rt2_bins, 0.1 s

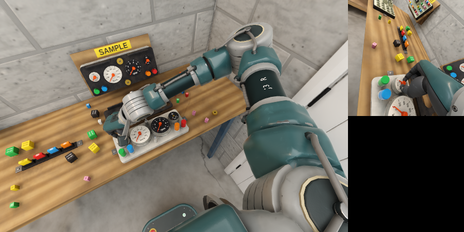R 455 37 61, 1 0 -100, 56 83 0, 1, tips 16 34 125, 16 58 126, 7 44 69, -10 41 60, -22 40 55. Base. Camera 119 -34 598, 51 -24 -82, -43 -90 0

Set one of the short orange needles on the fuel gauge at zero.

0 128 128 128 128 128 125 255 128 128 128 128 128 128 128 128 128 128 128 128 128 128 128 128 128 128
